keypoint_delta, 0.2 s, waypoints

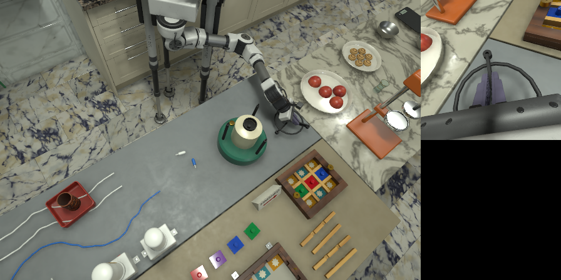R 529 1044 617, 72 66 -21, -28 0 -96, 6. Base. Camera 1104, 9 90 43, 100 -10 0

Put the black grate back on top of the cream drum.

R492443498499500491501500502 B500500500
